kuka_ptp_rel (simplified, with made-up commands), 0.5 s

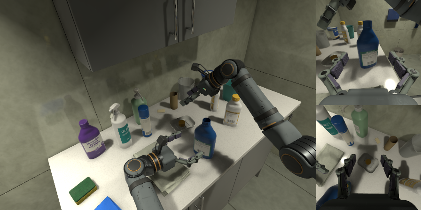R joints 59 16 62 33 -82 -29, 768 -276 180, 64 30 -71, 43 -90 0, 70. L joints 49 -14 42 75 -83 92, 613 -150 114, -7 -99 -9, -100 7 0, 106. Torso joints 581. Camera 306 169 631, 68 -43 -60, -58 -81 -8

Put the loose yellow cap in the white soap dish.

END
